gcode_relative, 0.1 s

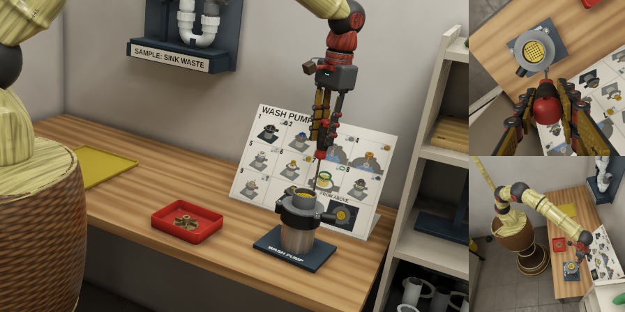R 548 -529 295, 0 1 -100, 60 80 0, 30. Base. Camera -635 -738 666, 88 32 -36, 38 -92 11

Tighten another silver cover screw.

G91 G1 X-0.4 Y-0.9 Z0.0 A-0.2 B-0.2 C-12.6 S21.2
